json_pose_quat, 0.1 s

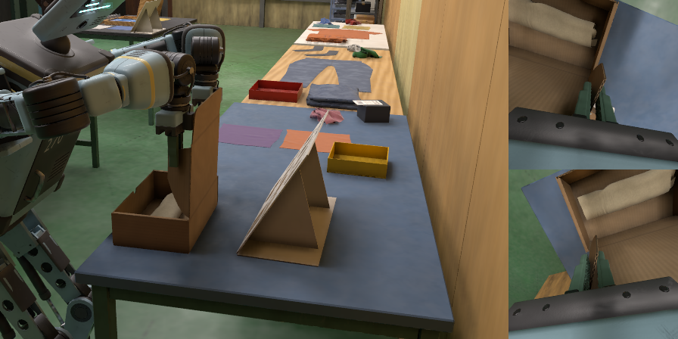R 461 -168 216, 1 -1 -100, 11 99 -1, 13. L 468 86 219, 0 -2 -100, -5 100 -2, 9. Base. Camera 813 -1401 662, -13 93 -34, 99 15 3
{"right": {"position": [0.461, -0.168, 0.216], "rotation": [0.004, 0.054, 0.999, -0.007], "gripper": 0.013}, "left": {"position": [0.468, 0.086, 0.219], "rotation": [0.002, 0.027, -1.000, 0.009], "gripper": 0.009}, "base": [0.000, 0.000, 0.000]}

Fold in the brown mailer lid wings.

{"right": {"position": [0.461, -0.153, 0.216], "rotation": [0.000, 0.067, 0.998, -0.007], "gripper": 0.009}, "left": {"position": [0.467, 0.073, 0.218], "rotation": [0.002, 0.031, -1.000, 0.000]}}
